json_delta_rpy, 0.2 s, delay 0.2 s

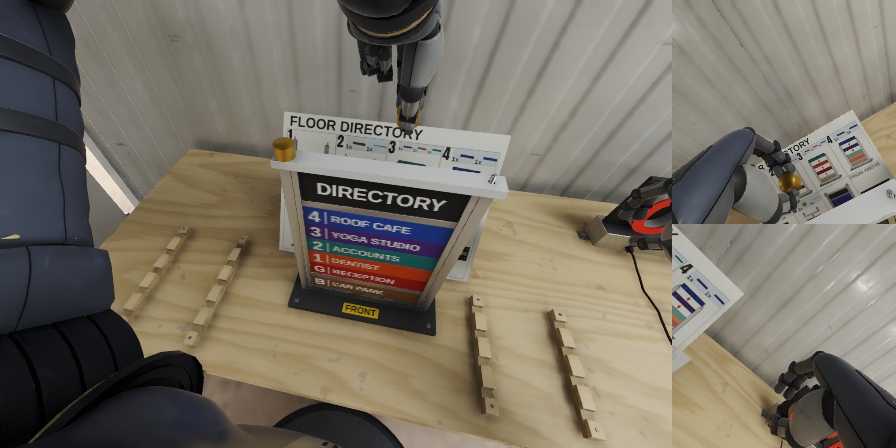R 526 -266 234, 41 -4 -91, 90 20 39, 24, tips 15 27 124, 24 66 125, 7 67 125, -10 40 67, -21 39 59. L 427 72 389, 22 -9 -97, -96 -22 -20, 18, tips 15 -28 124, 24 -60 125, 6 -62 125, -10 -42 56, -22 -42 51. Base. Head 23 50. Camera 121 30 543, 59 25 -76, 39 -92 0

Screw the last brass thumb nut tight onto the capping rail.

{"left": {"position": {"x": -8.0, "y": -37.7, "z": 1.3}, "rotation": {"roll": 2.0, "pitch": 3.7, "yaw": 0.2}, "grip": 0.04}}
